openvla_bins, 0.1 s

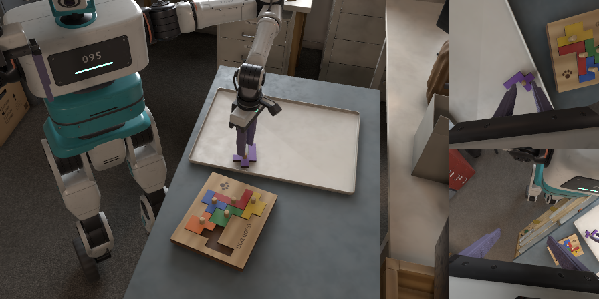R -434 -93 928, -1 69 73, 87 -34 34, 128. L 62 -9 1334, -2 68 73, -51 62 -60, 40. Base. Camera 1023, 2 -69 -73

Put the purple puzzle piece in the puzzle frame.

128 128 128 128 128 128 255 128 129 129 128 128 128 80 128 128 128
